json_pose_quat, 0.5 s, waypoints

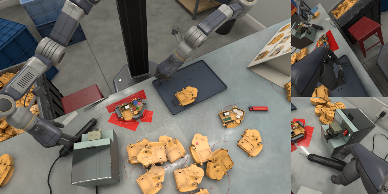R 562 -435 82, -23 20 -95, 85 51 -10, 60, tips 15 10 124, 23 84 125, 6 85 125, -10 40 66, -21 39 60. L 399 32 48, -4 2 -100, -15 99 3, 9, tips 18 -29 107, 18 -63 108, 7 -45 63, -10 -42 56, -22 -41 51. Base. Camera 883 -178 738, -50 11 -86, 28 96 -4
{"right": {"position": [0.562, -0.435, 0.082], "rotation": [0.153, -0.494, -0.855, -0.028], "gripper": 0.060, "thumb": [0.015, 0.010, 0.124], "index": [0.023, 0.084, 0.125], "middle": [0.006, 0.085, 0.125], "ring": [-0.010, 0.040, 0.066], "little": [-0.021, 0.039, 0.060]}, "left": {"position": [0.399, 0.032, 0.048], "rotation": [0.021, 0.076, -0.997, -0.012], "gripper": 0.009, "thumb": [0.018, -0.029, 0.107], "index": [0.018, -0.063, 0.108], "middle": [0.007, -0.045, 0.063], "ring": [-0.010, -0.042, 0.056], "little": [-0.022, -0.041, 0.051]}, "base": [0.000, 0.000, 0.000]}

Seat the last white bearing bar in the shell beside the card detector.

{"right": {"index": [0.024, 0.085, 0.125], "little": [-0.021, 0.040, 0.059]}, "left": {"position": [0.427, -0.021, 0.046], "rotation": [0.049, 0.259, -0.965, -0.002], "gripper": 0.000, "thumb": [0.018, -0.034, 0.104], "index": [0.019, -0.056, 0.105], "little": [-0.021, -0.042, 0.050]}}
